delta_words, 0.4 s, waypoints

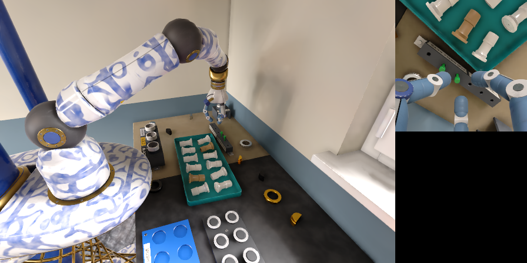R 74 427 791, -1 100 1, -45 -1 89, 29, tips 0 -23 146, 20 11 146, -20 12 147. Base. Camera 1354, -1 53 85, 100 3 0

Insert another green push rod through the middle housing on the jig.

R right 41 down 37 near 5 tipright 1 open 1t500500500i500500500m500500500 B500500500
